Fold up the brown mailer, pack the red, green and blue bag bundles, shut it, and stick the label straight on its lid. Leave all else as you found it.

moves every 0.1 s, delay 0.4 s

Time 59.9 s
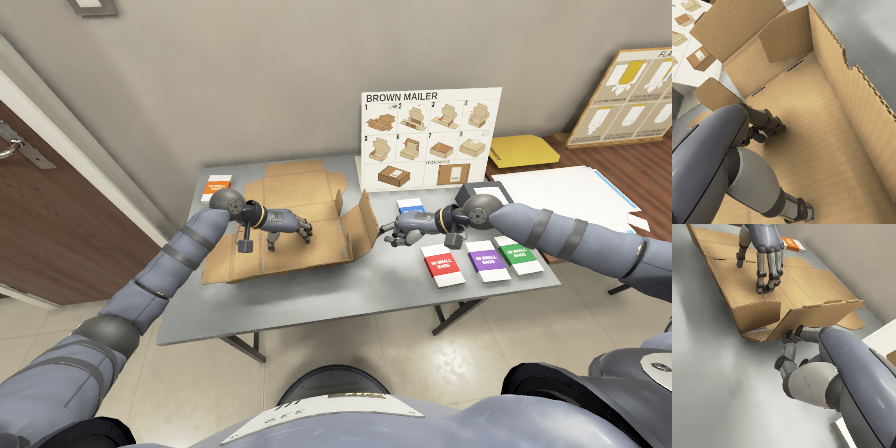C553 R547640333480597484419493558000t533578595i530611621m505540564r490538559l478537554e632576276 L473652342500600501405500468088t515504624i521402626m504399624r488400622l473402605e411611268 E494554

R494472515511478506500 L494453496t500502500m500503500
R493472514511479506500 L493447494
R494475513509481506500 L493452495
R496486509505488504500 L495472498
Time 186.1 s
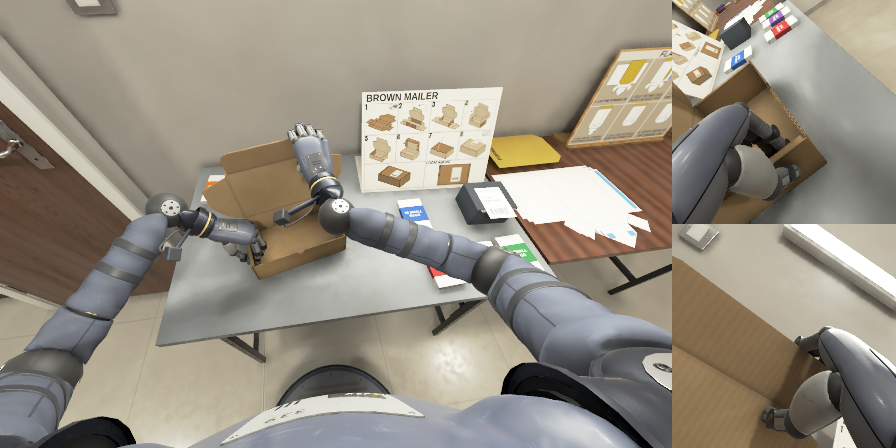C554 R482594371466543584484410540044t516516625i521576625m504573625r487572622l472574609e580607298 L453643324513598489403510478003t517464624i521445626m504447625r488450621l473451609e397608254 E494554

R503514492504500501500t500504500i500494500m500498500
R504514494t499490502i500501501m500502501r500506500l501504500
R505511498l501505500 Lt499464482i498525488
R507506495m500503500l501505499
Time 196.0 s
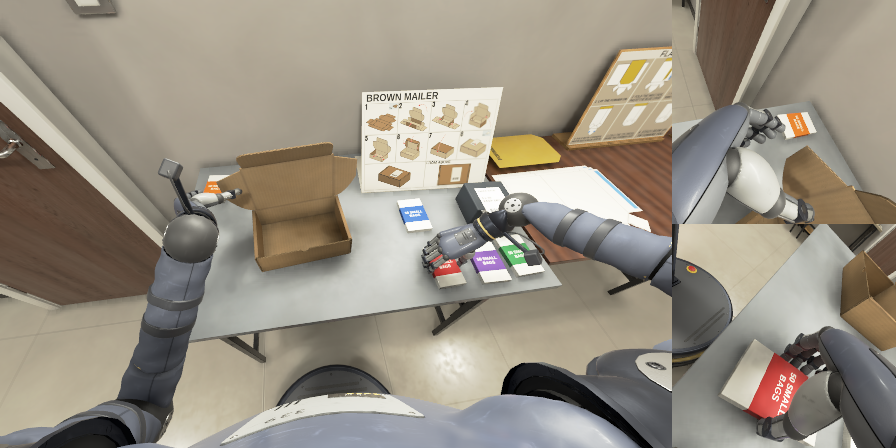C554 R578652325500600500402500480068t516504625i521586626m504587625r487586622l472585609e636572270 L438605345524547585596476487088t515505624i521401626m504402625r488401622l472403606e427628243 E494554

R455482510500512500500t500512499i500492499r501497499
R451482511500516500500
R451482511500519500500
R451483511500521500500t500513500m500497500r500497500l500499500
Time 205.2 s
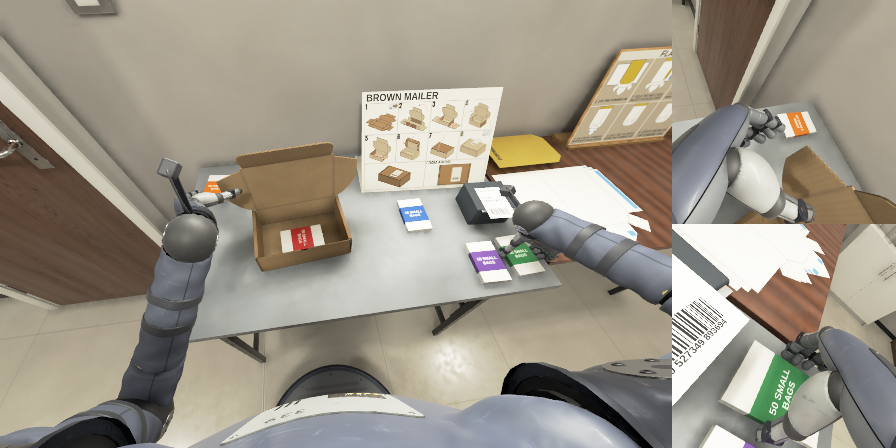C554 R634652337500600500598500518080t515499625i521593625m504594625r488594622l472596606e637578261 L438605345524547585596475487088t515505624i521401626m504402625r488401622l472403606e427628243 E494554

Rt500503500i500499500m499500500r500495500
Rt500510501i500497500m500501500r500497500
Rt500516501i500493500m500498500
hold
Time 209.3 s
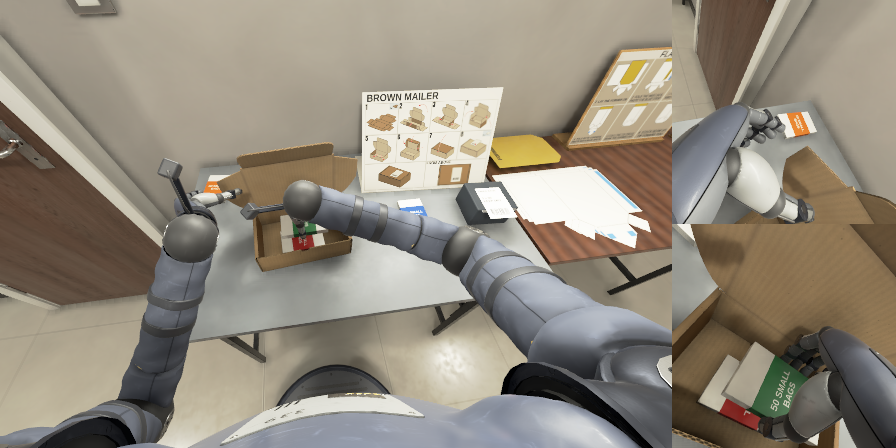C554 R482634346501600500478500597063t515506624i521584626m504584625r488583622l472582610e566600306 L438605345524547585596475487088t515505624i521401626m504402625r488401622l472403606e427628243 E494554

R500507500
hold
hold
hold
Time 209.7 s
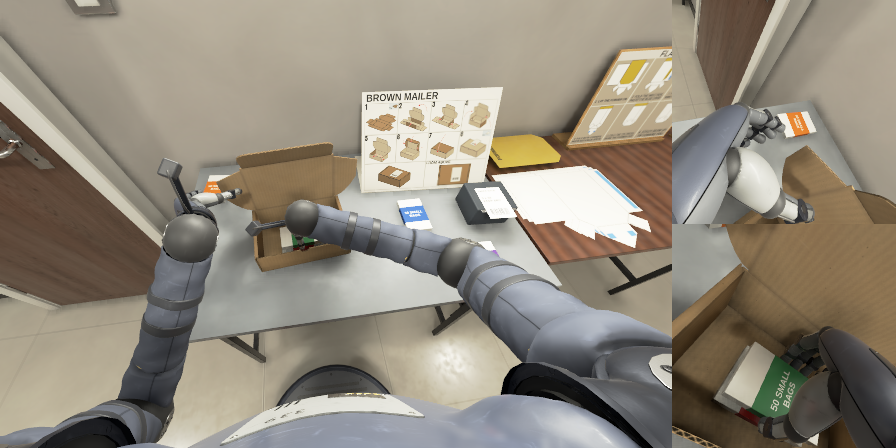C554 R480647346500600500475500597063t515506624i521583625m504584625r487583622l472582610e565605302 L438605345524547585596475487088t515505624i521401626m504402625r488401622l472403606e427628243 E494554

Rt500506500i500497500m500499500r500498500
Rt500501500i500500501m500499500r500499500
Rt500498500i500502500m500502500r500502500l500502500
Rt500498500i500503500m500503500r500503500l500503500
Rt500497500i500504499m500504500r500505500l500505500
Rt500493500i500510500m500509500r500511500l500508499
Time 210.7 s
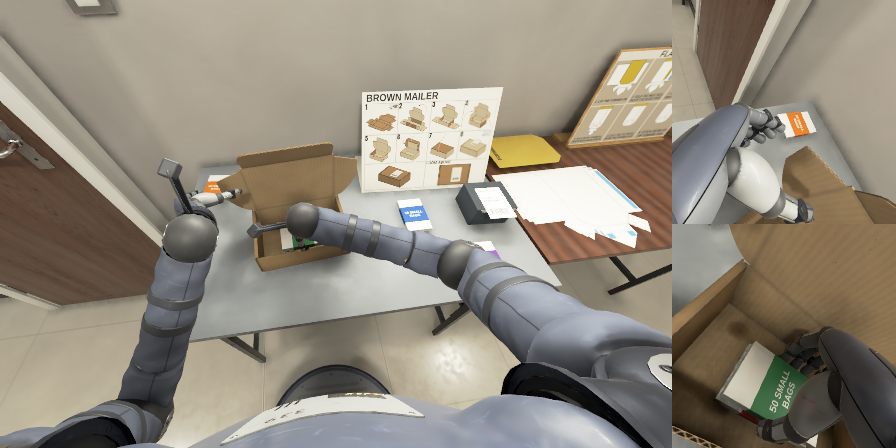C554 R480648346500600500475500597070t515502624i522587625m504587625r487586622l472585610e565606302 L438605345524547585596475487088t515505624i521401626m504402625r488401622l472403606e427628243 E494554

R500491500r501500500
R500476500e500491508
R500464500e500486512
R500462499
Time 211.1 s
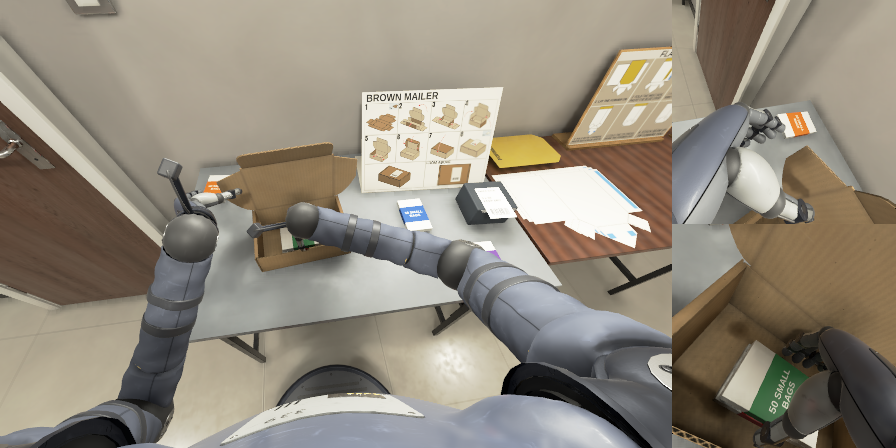C554 R480648346500600500475500597089t515495625i522599625m504598625r487599622l472596607e565605302 L438605345524547585596475487088t515505624i521401626m504402625r488401622l472403606e427628243 E494554

R509468500500495500500
R524478502500487500500
R539489505500480499500
R548496507500475500500
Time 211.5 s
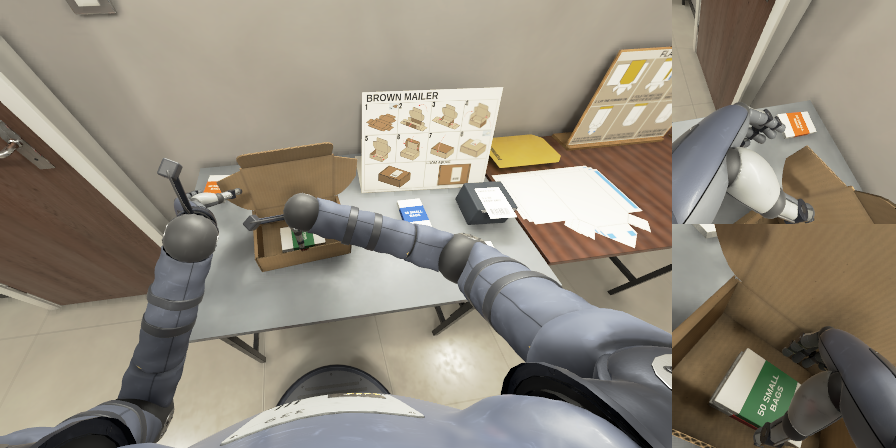C554 R480639347500600500476500597089t515495624i521598625m504598625r488599622l472598606e565602304 L438605345524547585596475487088t515505624i521401626m504402625r488401622l472403606e427628243 E494554

R551500509499473500500
R551501510499473500500
R550501511500473500500e551476488
R550502513500474500500
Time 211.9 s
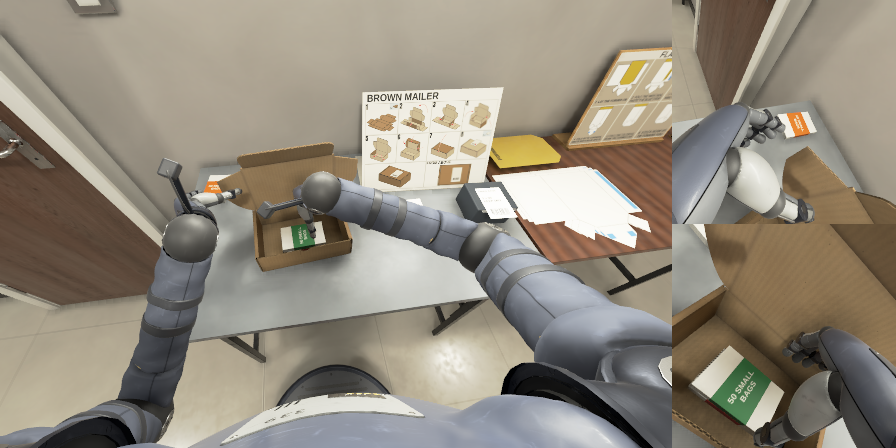C554 R489629347500600500460500592089t515495624i521598625m504598625r488599622l472598606e576598306 L438605345524547585596475487088t515505624i521401626m504402625r488401622l472403606e427628243 E494554

R550503514500475500500
R549503515500475501500
R549505515500475501500
R548507515499476500500
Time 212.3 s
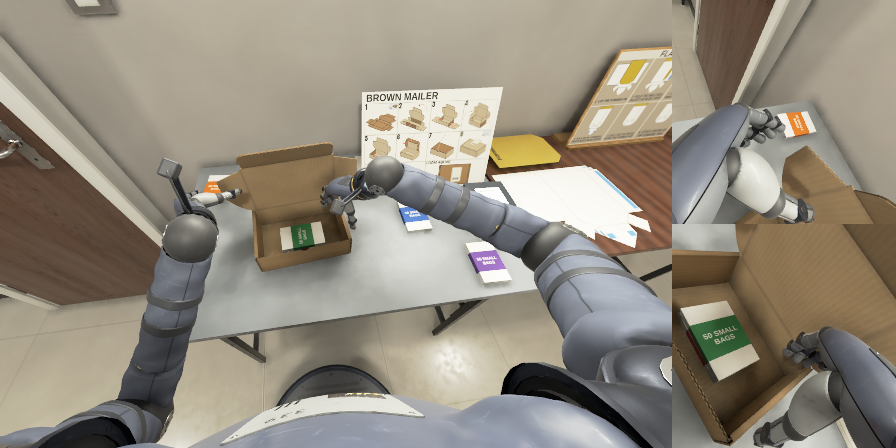C554 R510629352500600500427500569089t515495624i521598625m504598625r488599622l472598606e600590302 L438605345524547585596475487088t515505624i521401626m504402625r488401622l472403606e427628243 E494554

R548509514499477499500
R547511514500477500500
R547513514500478500500
R547515513500479500500
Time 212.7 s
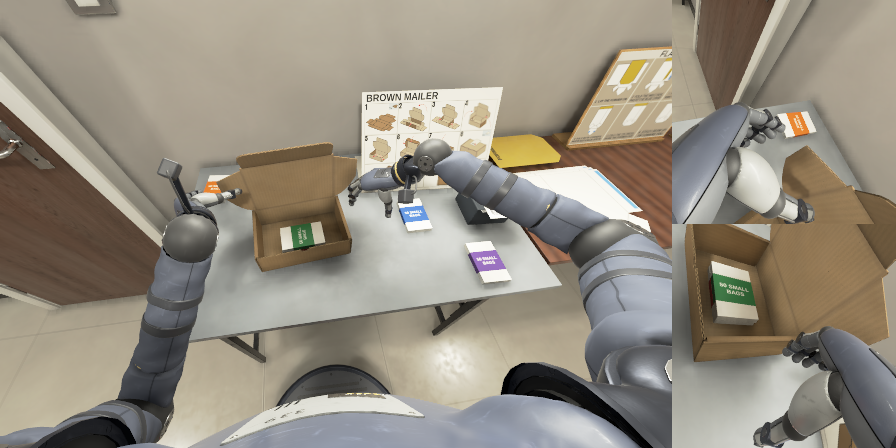C554 R531631358500600500408499539089t515495624i521598625m504598625r488599622l472598606e612583297 L438605345524547585596475487088t515505624i521401626m504402625r488401622l472403606e427628243 E494554

R541518512501482500500
R533523509501486499500
R521520505500491499500
R509510502
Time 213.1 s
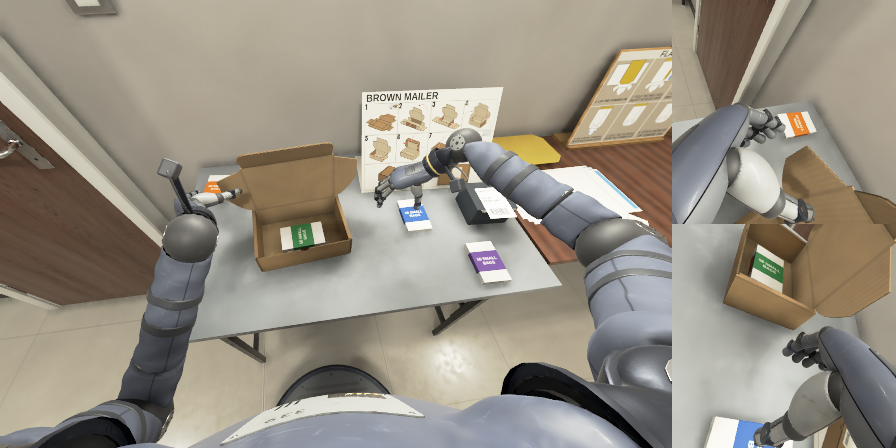C554 R552635364500600500400500507089t515495624i521598625m504598625r488599622l472598606e613582297 L438605345524547585596475487088t515505624i521401626m504402625r488401622l472403606e427628243 E494554

R502502501
hold
hold
R500509500
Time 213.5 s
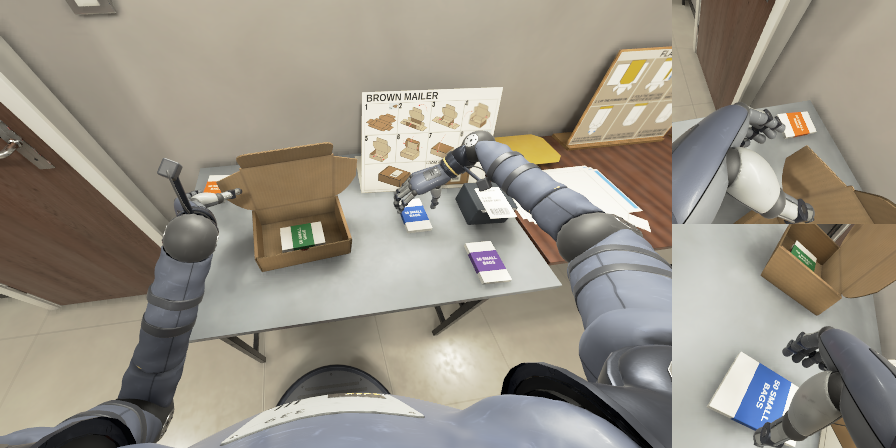C554 R566644368499600500401499486089t515495624i521598625m504598625r488599622l472598606e607583301 L438605345524547585596475487088t515505624i521401626m504402625r488401622l472403606e427628243 E494554

R500517500
R500520499
R500516500
R500509500
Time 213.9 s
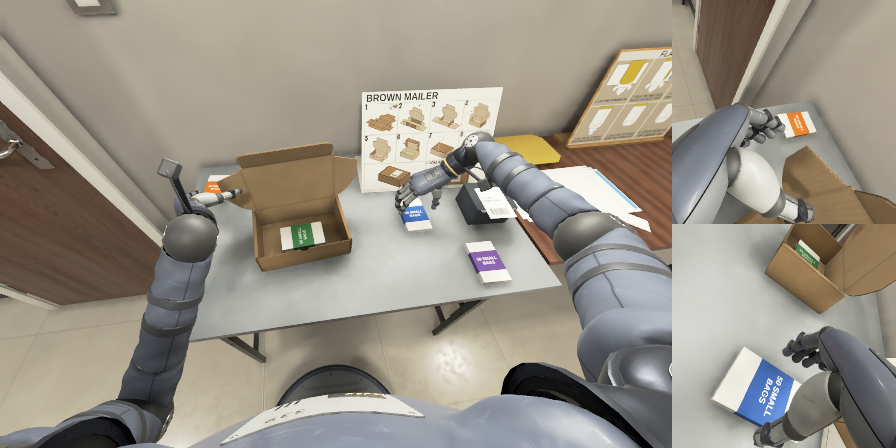C554 R566644369500600500401500485089t515495624i521598625m504598625r488599622l472598606e607584301 L438605345524547585596475487088t515505624i521401626m504402625r488401622l472403606e427628243 E494554

R500503500
hold
hold
Rt500504500i500495500m500495500r500497500l500496502
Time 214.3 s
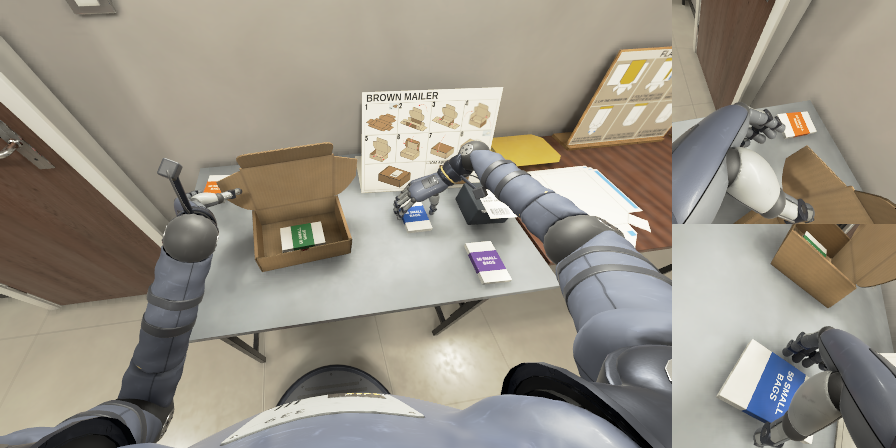C554 R566651368500600500401500485089t515495624i521598625m504598625r488599622l472598606e604586301 L438605345524547585596475487088t515505624i521401626m504402625r488401622l472403606e427628243 E494554

Rt500505500r500496500
Ri500495500m500495500r500496500l500496502
Rt500504500i500495500m500495500r500496500l501496502
Rt500505500i500495500m500495500r500496500l501496502
Ri500495500m500495500r500496500l500496501
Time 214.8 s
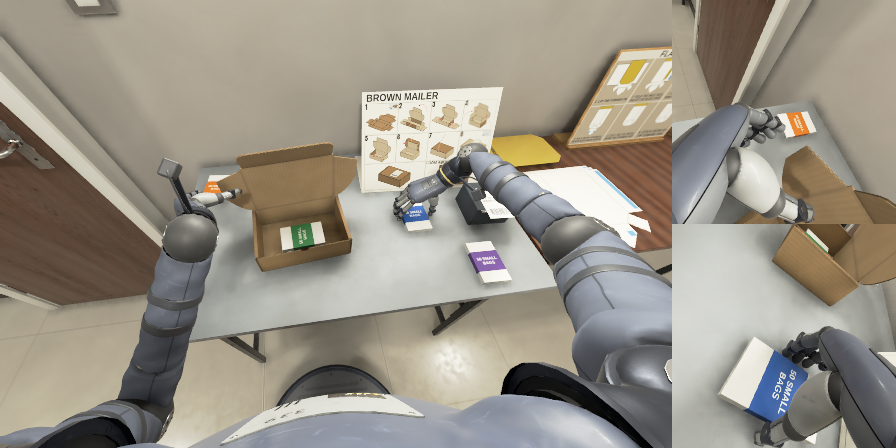C554 R566652369500600500401500486084t515497625i521595625m504596625r488597622l472596606e604587301 L438605345524547585596475487088t515505624i521401626m504402625r488401622l472403606e427628243 E494554

Rt499500500i500499500m500495500r500496500l500494501
Rt500503500i500498500m500499500r500493500l500497500
Rt500510500i500496500m500499500
Rt501516500i500493500m500498500
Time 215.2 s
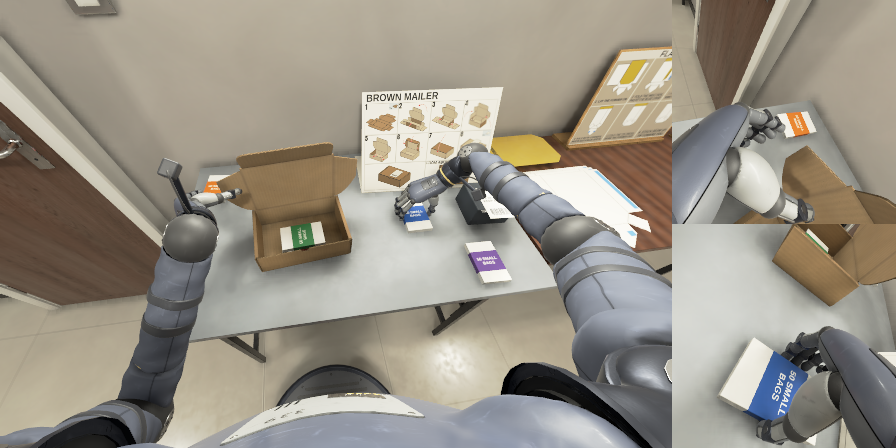C554 R566652369500600500401500485073t515502624i521590625m504590625r488592622l473591609e604587301 L438605345524547585596475487088t515505624i521401626m504402625r488401622l472403606e427628243 E494554

R500498500t500516500i500493500r500499500
R500491500t500516500i500490500m500495500l499501498
R498482499m500494500r500498500
R489476496500504500500i500490500l499499499e514491494
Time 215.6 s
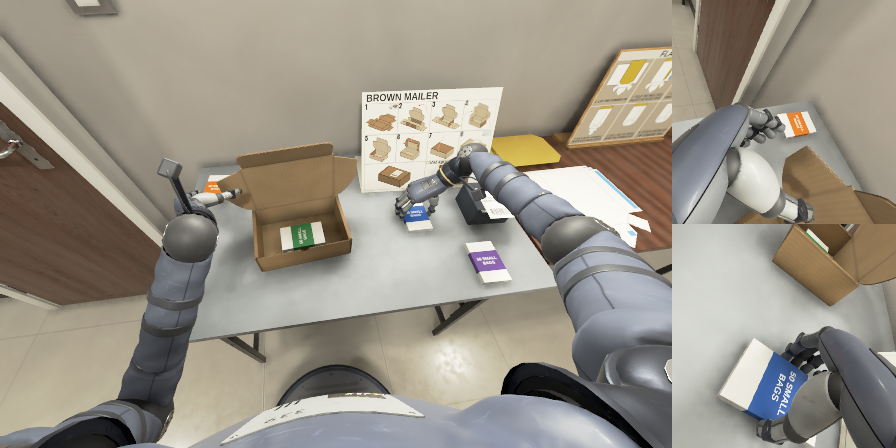C554 R567652369500600500401500486071t516503624i521588625m504589625r488588622l474583611e604587301 L438605345524547585596475487088t515505624i521401626m504402625r488401622l472403606e427628243 E494554

R479474494500510500500e517492491
R467475490500516500500t499514499r500498500e518494488
R458476487500520500500
R453478486500523500500
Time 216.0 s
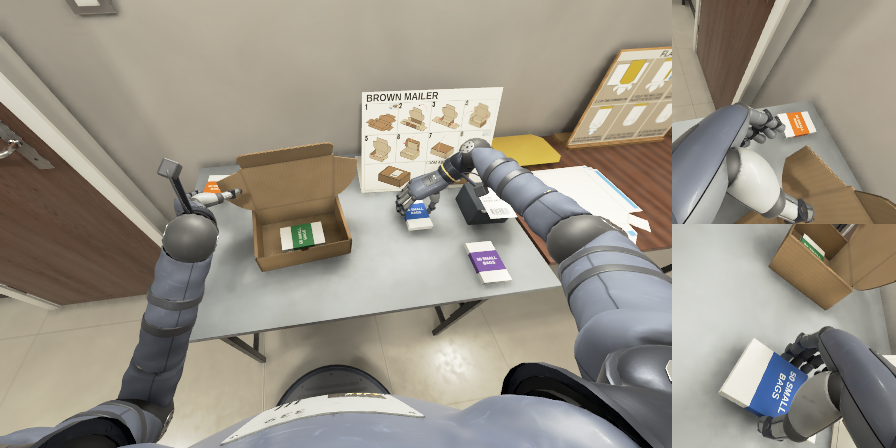C554 R566647368500600500401500486066t516506625i521587625m504587625r488587622l473583609e606585301 L438605345524547585596475487088t515505624i521401626m504402625r488401622l472403606e427628243 E494554

R451480486500525501500
R450482486500526501500
R450485487500527501500
R449488487500528500500
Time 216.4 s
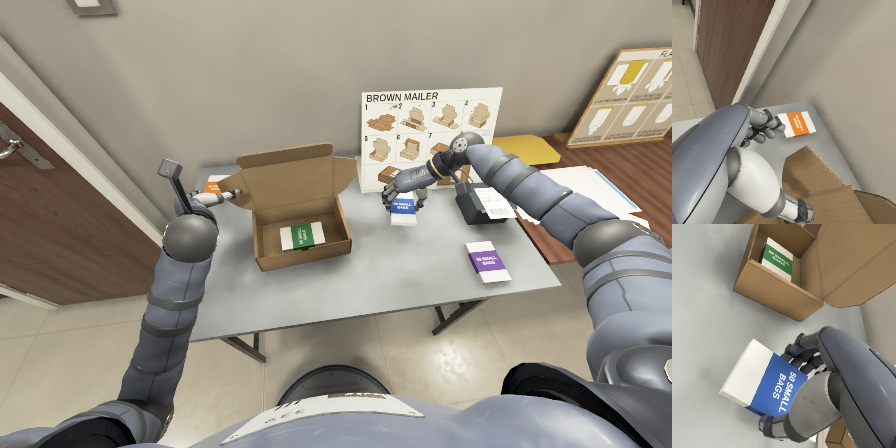C554 R551637364501600500401501510064t515507624i521586625m504586625r488587622l472583610e613583297 L438605345524547585596475487088t515505624i521401626m504402625r488401622l472403606e427628243 E494554

R448490487499529500500
R447493488500530501500
R447496489500530501500
R448499489500528500500
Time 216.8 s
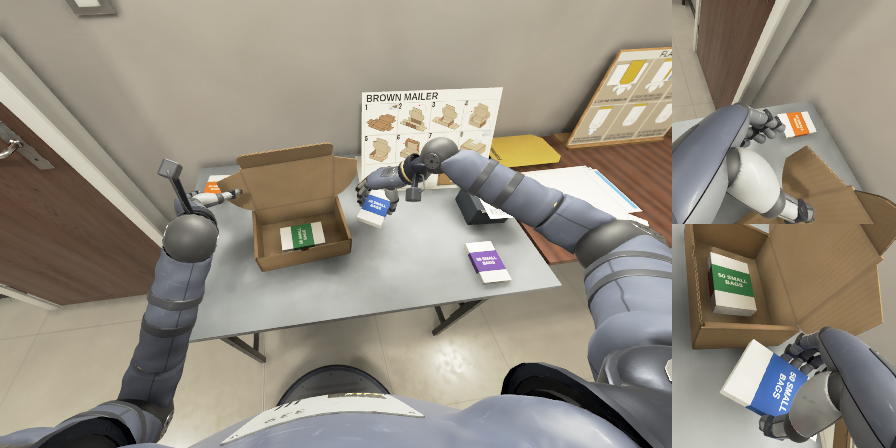C554 R530630358501600500412500547064t515508624i521586625m504586625r488587622l472583610e613583297 L438605345524547585596475487088t515505624i521401626m504402625r488401622l472403606e427628243 E494554

R448501489500527500500
R448504488501525500500e441516513
R449507488501522500500e441513509
R457513491500516500500t501512500r500497500
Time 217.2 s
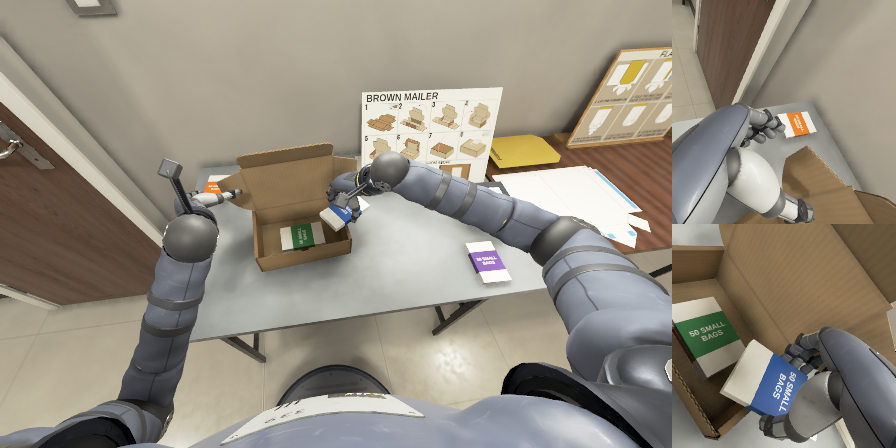C554 R508628353500600499439500579063t515508624i521586625m504586625r488587622l472583610e600589303 L438605345524547585596475487088t515505624i521401626m504402625r488401622l472403606e427628243 E494554

R467521493500511500500
R483528496
R495530498
R501524500
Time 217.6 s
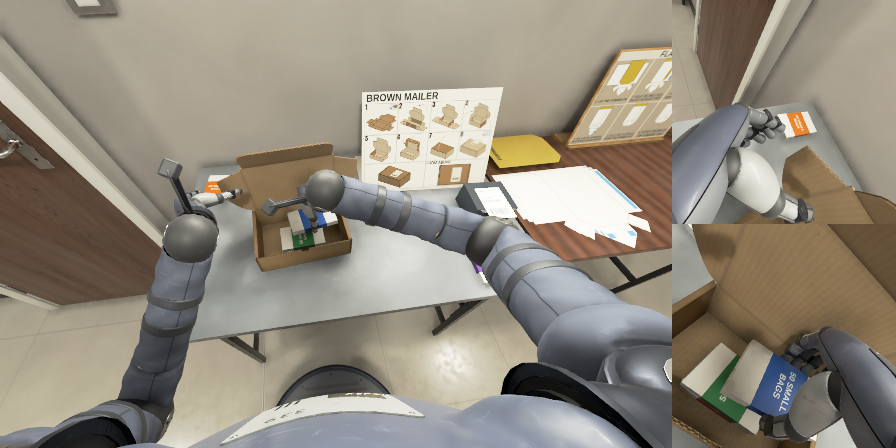C554 R486630348500600500469500595063t515508624i521586625m504586625r488587622l472583610e576596308 L438605345524547585596475487088t515505624i521401626m504402625r488401622l472403606e427628243 E494554

R501514499
R500505500
R500502500
hold
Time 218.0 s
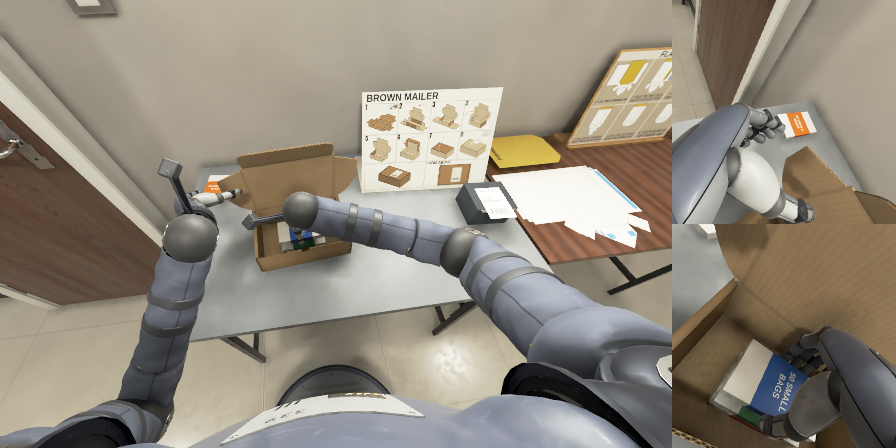C554 R480642346500600500475500597063t516508625i521586625m504586625r488586622l472583610e565601305 L438605345524547585596475487088t515505624i521401626m504402625r488401622l472403606e427628243 E494554

hold
Rt500509500i500494500
Rt500503500i500498500m500499500r500499500
Rt500499500i500501500m500501500r500501500l500501500
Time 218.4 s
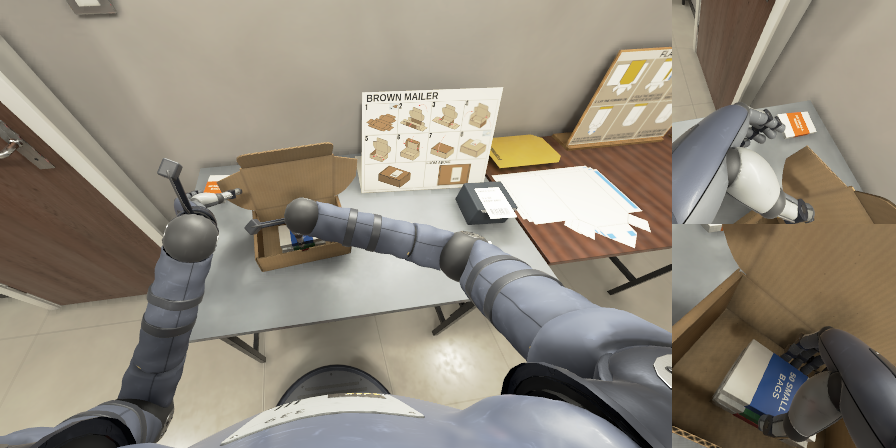C554 R480644346500600500475500597063t516508625i521586625m504586625r488586622l472583610e565602304 L438605345524547585596475487088t515505624i521401626m504402625r488401622l472403606e427628243 E494554

Rt500498500i500502500m500503500r500503500l500503500
Rt500498500i500504500m500504500r500504500l500504500
Rt500497500i500504500m500504500r500505500l501502500
Rt500490500i500511500m500510500r500510500l501509497
Ri500509500l500510497
Rt500494500
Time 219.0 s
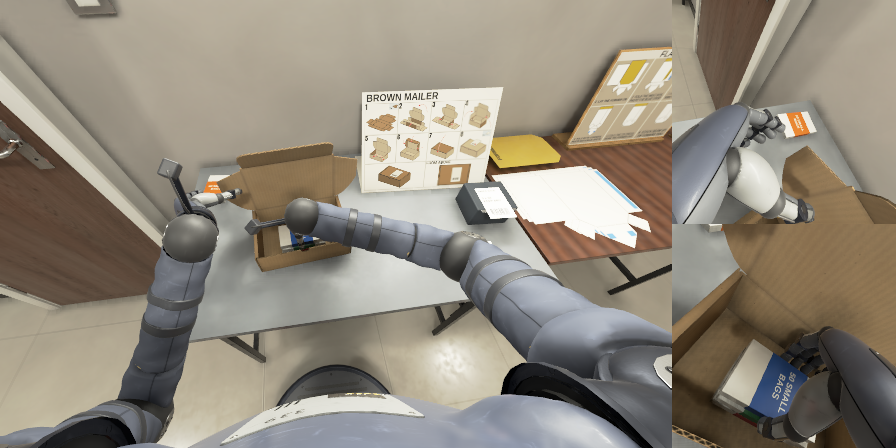C554 R480644346500600500475500597068t516505625i521588625m504588625r488588622l472585610e565602304 L438605345524547585596475487088t515505624i521401626m504402625r488401622l472403606e427628243 E494554

Ri500501500l499505498
R500497500l500503499
R500483500e500492506
R501468500500501501500e500487510
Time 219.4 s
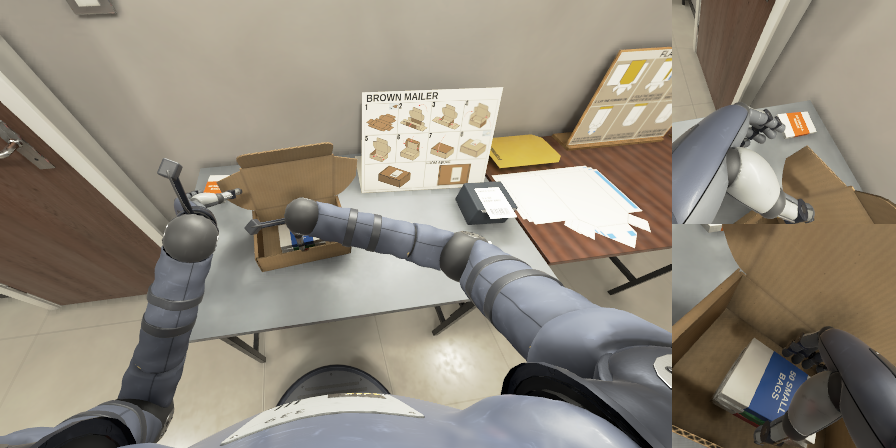C554 R480644346500600500475500597088t516495625i521598625m503598626r488597622l473595607e565602304 L438605345524547585596475487088t515505624i521401626m504402625r488401622l472403606e427628243 E494554

R503462501500504503500
R507466501500507507500
R514476503501513513500
R521486504502518518500
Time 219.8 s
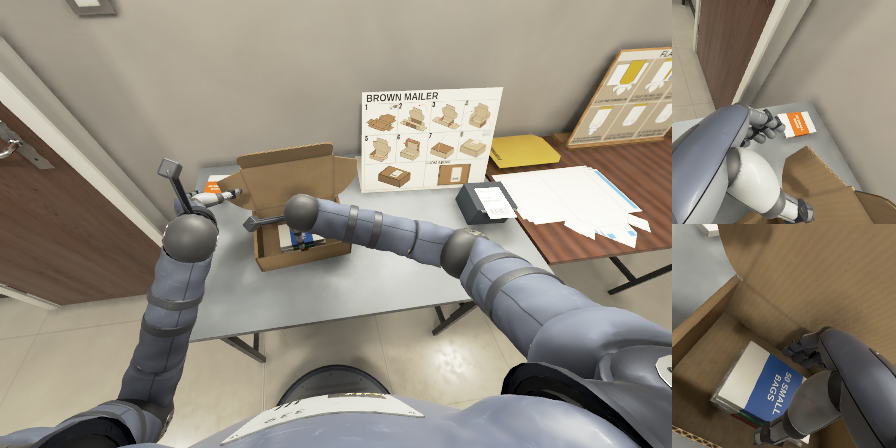C554 R480639346500600500475500597089t516495625i521598625m503598626r488598622l472598606e565601305 L438605345524547585596475487088t515505624i521401626m504402625r488401622l472403606e427628243 E494554

R526491506503521521500
R530491506502521521500
R535490507502521521500e534513478
R539489508502521521500
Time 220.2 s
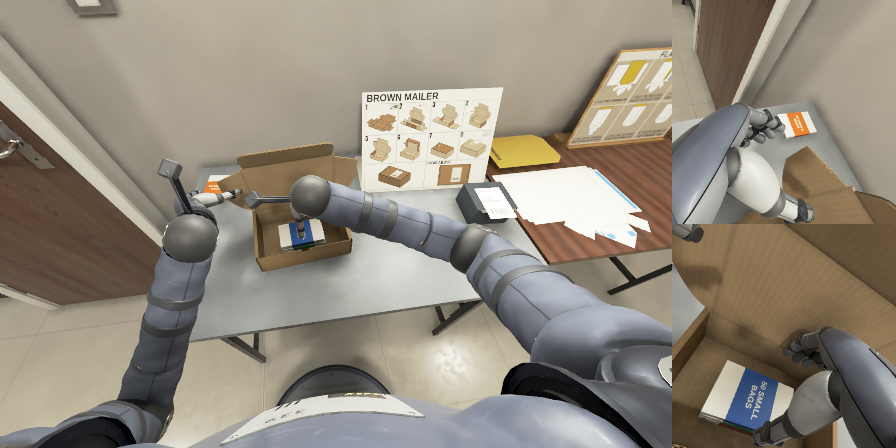C554 R484627347486599502490496599089t516495625i521598625m503598626r488598622l472598606e569599306 L438605345524547585596475487088t515505624i521401626m504402625r488401622l472403606e427628243 E494554

R543488511502521521500
R544486513502521521500
R542485515503521521500e526506476
R536484517503522521500e518505480 L501500502
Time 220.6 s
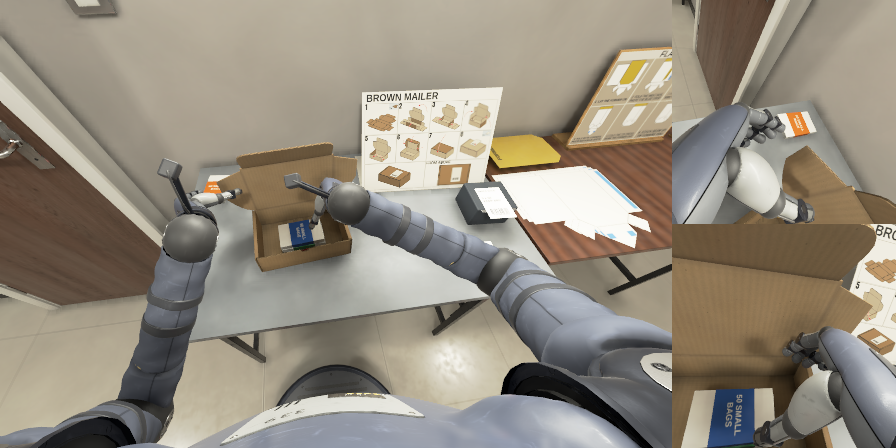C554 R496622351458590514522495597089t516495625i521598625m503598626r488598622l472598606e582606298 L438605345524547585596475487088t515505624i521401626m504402625r488401622l472403606e427628243 E494554

R525482520502522521500e502508487 L507501515500503500500
R512482522502521521500e486512494 L512503528500505499500
R496484523502521521500e470515501 L508506530500504499500
R485486524502519519500 L502507525
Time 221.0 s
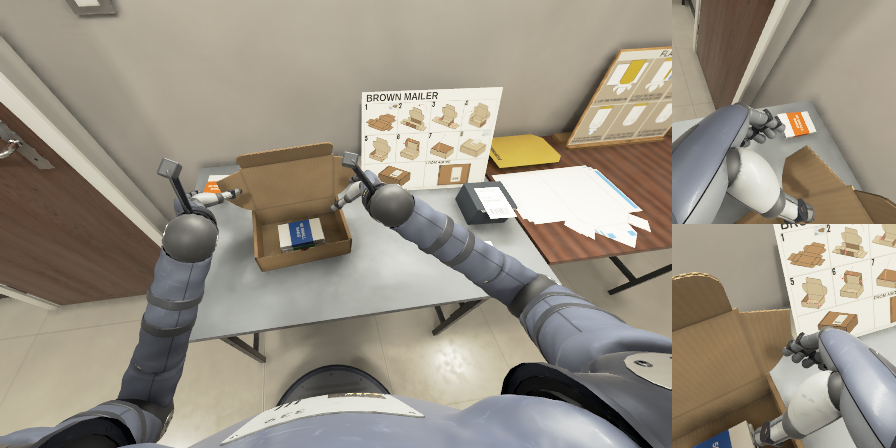C554 R513615357440573533551504586089t516495625i521598625m503598626r488598622l472598606e595610287 L438605345524547585596475487088t515505624i521401626m504402625r488401622l472403606e427628243 E494554

R482494524502512512500 L499505513
R486503522
R493505514500501501500
R498502505 L501499500
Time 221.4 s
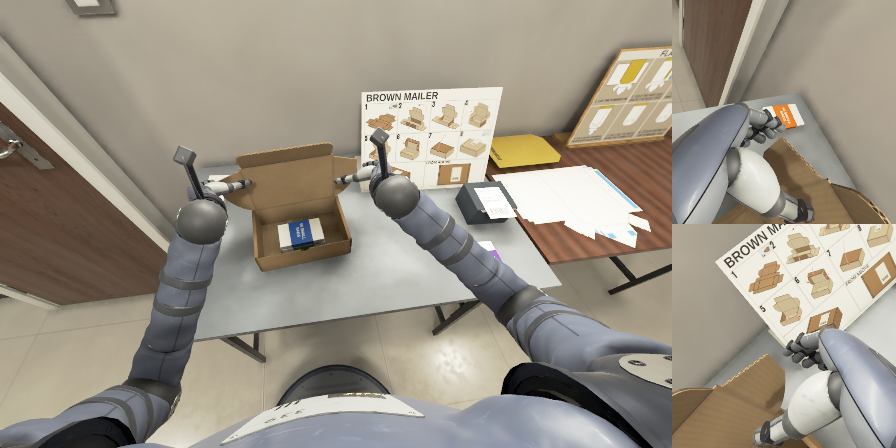C554 R516607367434552554571522567089t516495625i521598625m503598625r488598622l472598606e591614283 L441607355529547584595474482088t515505624i521401626m504402625r488401622l472403606e428626249 E494554

hold
hold
hold
hold
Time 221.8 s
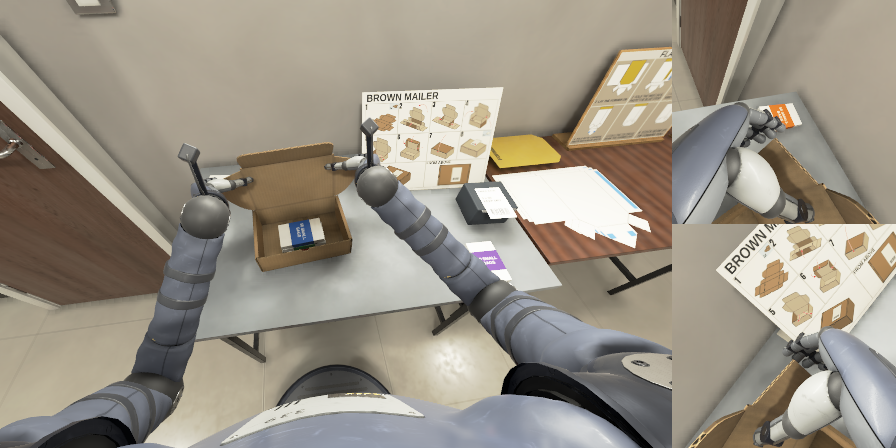C554 R511607375434546560574526562089t516495625i521598625m503598625r488598622l472598606e580616287 L441608358529546584595474482088t515505624i521401626m504402625r488401622l472403606e429626251 E494554

R496500504 L504500506
R491499507500499500500 L507500510500499501500
R490499505 L508500509
R492500500500501500500 L508501504500498501500e504499507
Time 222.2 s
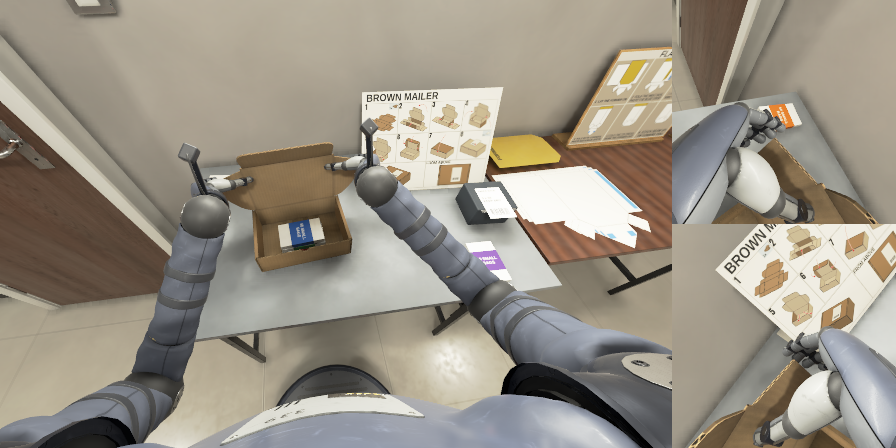C554 R511608375434546560574526562089t516495625i521598625m503598625r488598622l472598606e580616287 L441608358529546584595474482088t515505624i521401626m504402625r488401622l472403606e429626251 E494554

R494501495501506497500 L508501499499495503500e500497508
R494502491502510494500 L508501496499491506500l500498499e499495511
R495503489502513492500 L509502493498489507500e499495513
R494503487502513492500 L510503491498488507500e502495513
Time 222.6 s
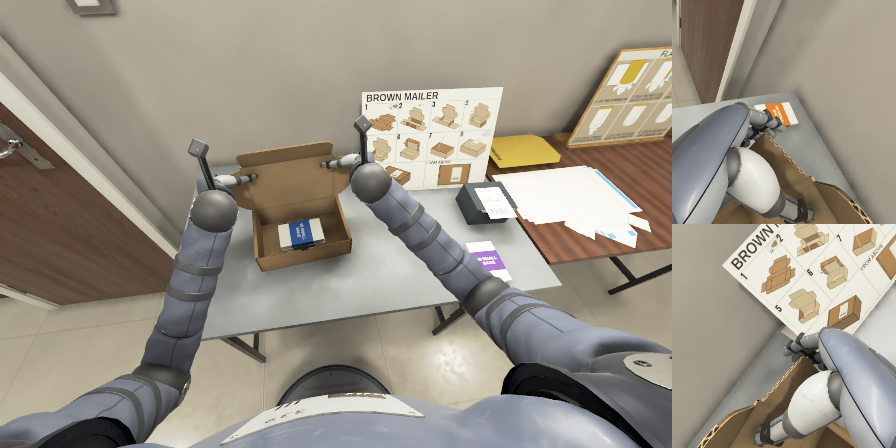C554 R508607377434546559574526562089t516495625i521598625m503598625r488598622l472598606e577615288 L444608361527547584595475483088t515505624i521401626m504402625r488401622l472403606e431626254 E494554

R493502485501512493500t499500500r500499500 L513503490499489506500t500499500e508497510
R492501483501509495500 L516502489499492504500r500502500
R490500480500501500500i500499500r500496500e495504496 L518500486499500500500i500502499r500504500
R489498477499492505500r501496501e507505492 L519498485501508495500r500506501
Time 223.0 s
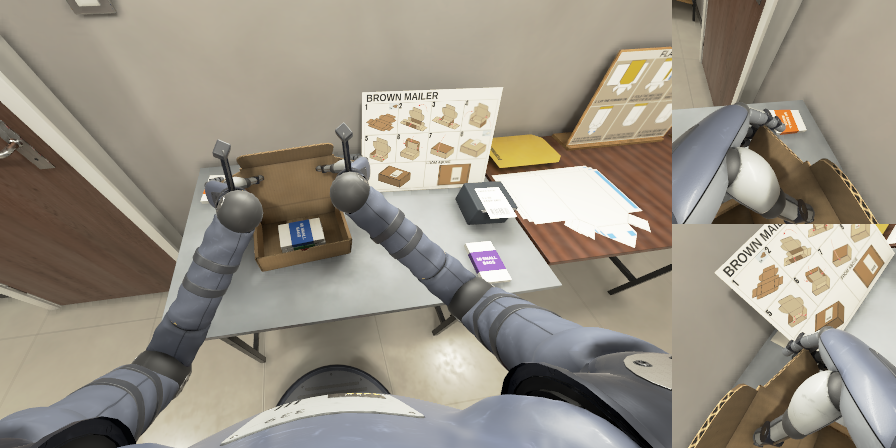C554 R507608374448550569584518551089t515495625i521599625m503598625r488600622l472598606e571617288 L447608359512550586598483496089t515505624i521401626m504402625r488400622l473403606e431624258 E494554

R490497478498487508500t500505501i500496501m501499500l500497502e515506489 L518498485502514491500i500502500r501508502
R491497481498485510500t500501500i499499500m501500500r501494502l500502499e518506488 L516497487502516490500r501509502
R492497484498484510500r501493502e520504489 L514497490502516490500r501509502e494506479
R492498487498484509500t500498499r500492502l501503499e519502491 L513498492502515491500r501510502l500496498
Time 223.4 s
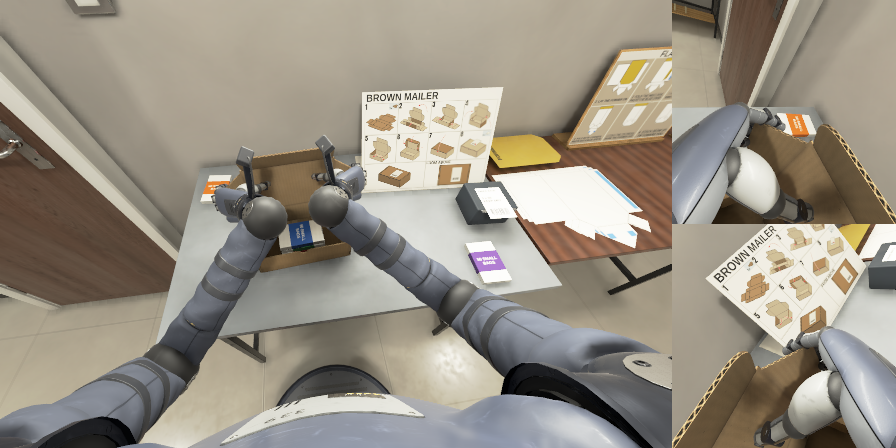C554 R504609367455551573588514545089t515495625i521599625m503598625r487604620l472598606e565618287 L452609354505551586599487502088t515504624i521401625m504402625r487396620l473402606e434624260 E494554

R493498490498486508500m499497500e517501493 L511498494503514492500r500511502
R495498493498488508500m499496500r500492501l501501499e516499495 L507498496502512493500m500503500r500507501l500497499
R497498497499490506500l500501500 L503498498501510493500i499502501l500499500
R498499499499491505500i500497501m500496500 L502498500501509494500i499503501r500502500
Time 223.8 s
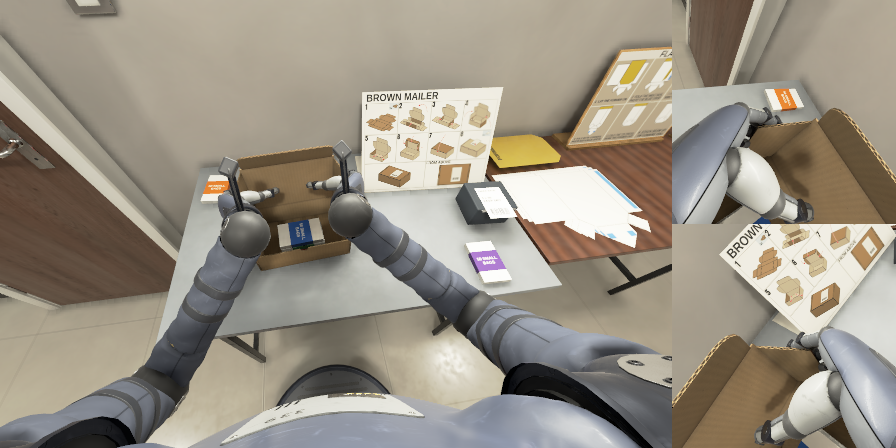C554 R501607359435546560575526561089t515496625i521599625m505602625r488604621l471597606e573620283 L459608349529547583595474481089t515504624i521402625m504399625r488398621l472404606e431626253 E494554

R499499501499492505500m500496500r500501500 L502499502501508495500i499505501r500498500
R500499502499494504500i500495501r500504499 L500500502501506496500m500503501r500495499
R505500501500500500500 L495501499500500500500i499507502r500494499
R511501501500506497500i500494501 L489501496499494504500
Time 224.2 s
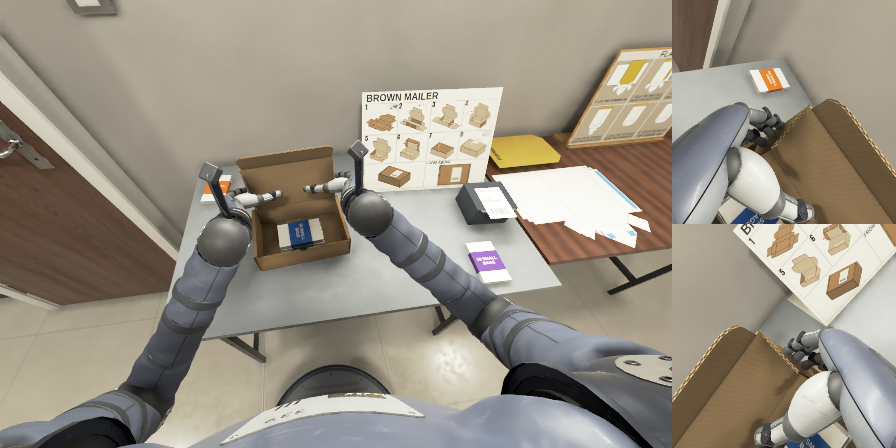C554 R499607356422541548562533571090t515496624i521601624m504600625r488595622l473598606e579620281 L462607347546541579588466466089t515504624i521398625m504401625r488407622l472401605e426627247 E494554

R519502507501509495500r500501500 L480501498499491505500i500506501
R523501513501509494500i501497501 L474501501499491505500
R517501511501506496500i501501500e505496504 L480501502499494504500i501499500
Ri500503500m500501500 Li500496499m500499499
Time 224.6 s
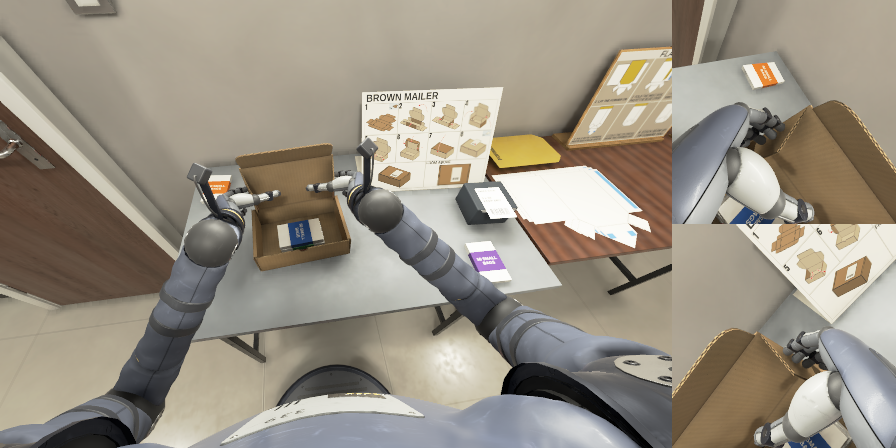C554 R500606357420539545558535573088t515496624i521599625m504598625r488598621l472599605e583619280 L460607347550540577586465463087t515504624i521401625m504403626r488402622l473402606e423626245 E494554

Rm500502500
hold
L500500500i500499500m500499500
hold
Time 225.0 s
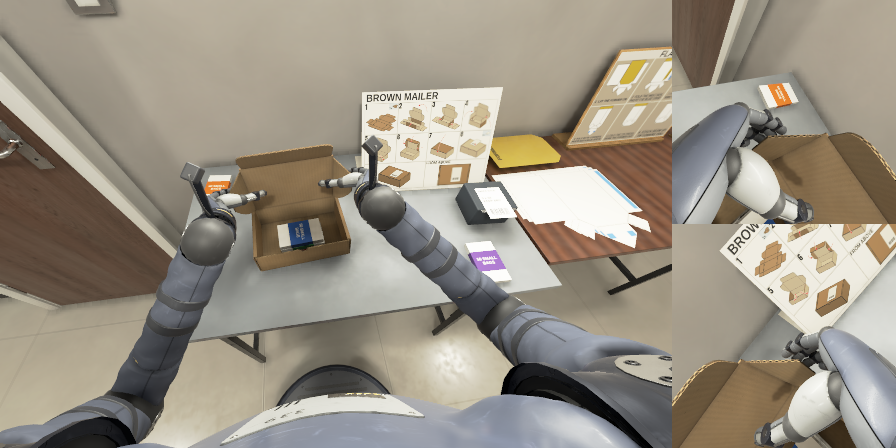C554 R507607361428543554568530567086t515496624i521596626m504596625r488599622l472599605e584619280 L452607347539543581591470472085t515504624i521404626m504403626r488401621l473402606e423626245 E494554

R505499499500499500500t500509500i500493500m500491500r500491500l500496502 L496499496500501500500t500490500i500509500m500509500r500509500l500508503
R513497495501497499500t500513500i500489500m500488500r500488500l500493503 L489497489500503501500t500487500i500512500m500513500r500512500l500511503e482496488
R519497496502492498500t500512500i500490499m500488500r500488500l500492503 L483497487501508503500t500487500i500511500m500512500r500512500l500512502e468490481
R521498501504484496500t500511500i500490500m500488500r500488500l500491502 L479498492502516505500t500488500i500512500m500512500r500512500l499510500
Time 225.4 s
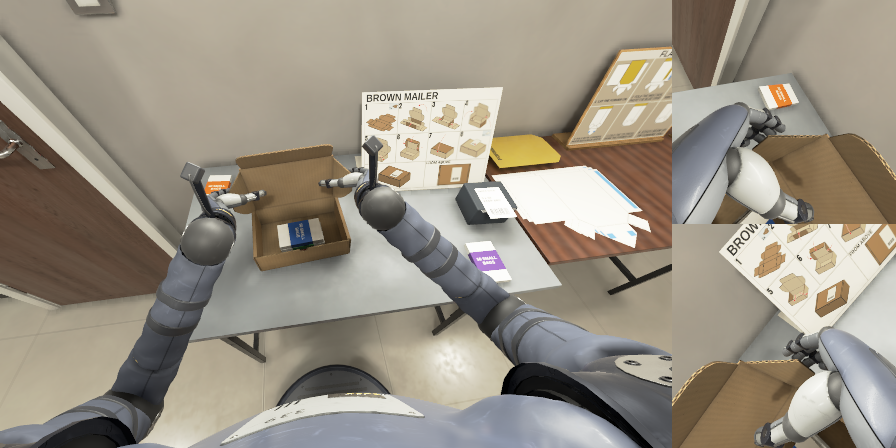C554 R507607361428543554568530567088t515496624i521598626m504598625r488599622l472599605e584619281 L452607347539543581591470473087t515504624i521402625m504402625r488401621l473402606e423626245 E494554

R519500508506479494500t500512500i500489500m500488500r500488500l500488501 L478499498502521507500t500488500i500512500m500512500r500512500
R517501512506476494500t500511500i500488500m500488500r500488500l500486501 L480500502503524508500t500489500i500512500m500511500r500512500l499507499
R515501512506475494500t500508500i500490500m500495500r500495500l500493500 L483501503503525508500t500496500i500502500m500501500r500505500l500503500
R513500512506475494500t500502500m500496500r500496500l500494500e537461509 L486502504503525508500t501484497i500508499m500504499r500504500l500503500e451455489
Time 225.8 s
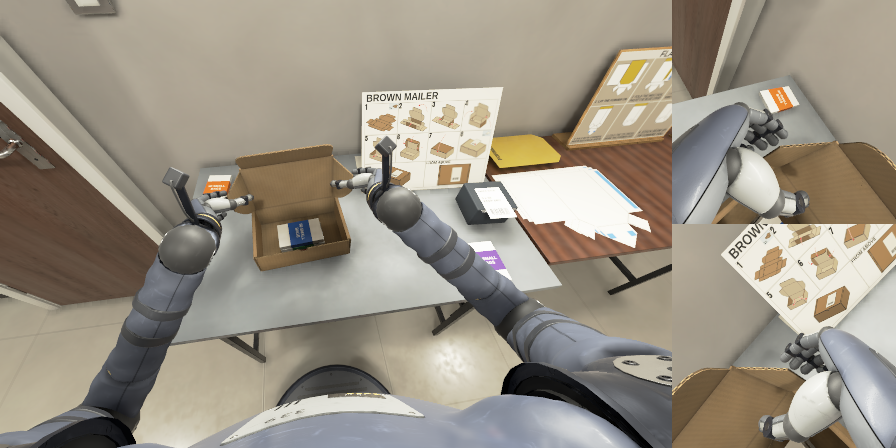C554 R513606360424544548562528573064t515508624i521587625m504586625r488586622l472591608e591617279 L447606344544544578589473465062t515491624i521414625m504415625r488414621l473416610e416624241 E494554

R510501512506475494500t500502500e529460513 L489501505503525509500t500501500i500501500m500501500
R508502513507476494500t500502500i500498500m500498500e521461516 L490502507503525509500t501489498i500509499m500505500
R505503514507476494500t500501500i501500500e512465519 L492503509503525508500t499505501i500499500m500501500
R502503515506476493500t500501500e502473522 L494503510503525508500m500501500
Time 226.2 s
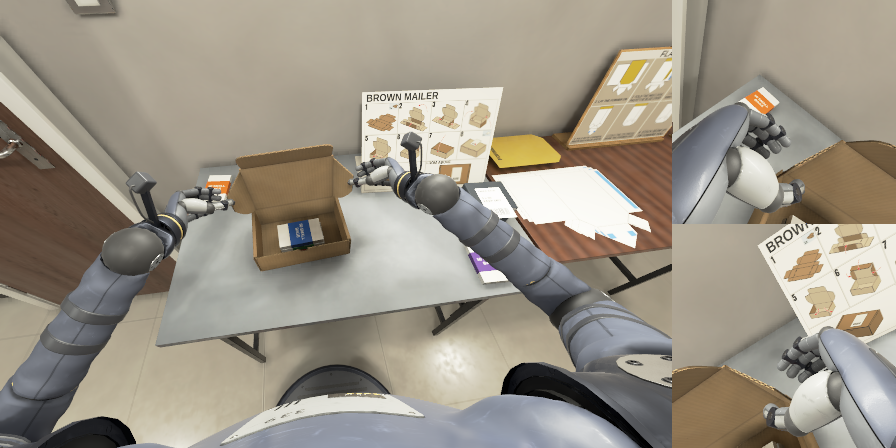C554 R519607363416548524535516592039t515520624i521574626m504574625r488574622l472578609e609606279 L440607343564548561574484435041t515480624i521425625m504424625r488425622l472424609e395611231 E494554

R499502516506476493500i500501500 L494503511503524509500e486468521
R496502515506476494500m500501500 L494503513502524509500e496485524
R493502514506475494500 L496503517502524508500
R490501514507475494500 L497502521503525508500
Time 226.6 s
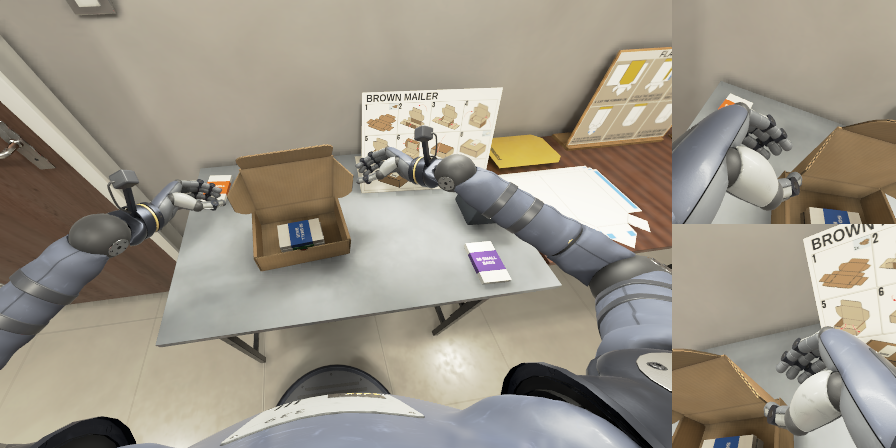C554 R522608368416554498501505600036t515521624i521572626m504572625r488573622l472575609e618590285 L437608346575554537547495412030t516474623i521430625m504428625r488427622l472425609e378591233 E494554

R488500511506479495500 L502501519503521507500
R485500503 L511500512502512504500
R483500496501497499500 L517500505
R484499492 L519499502
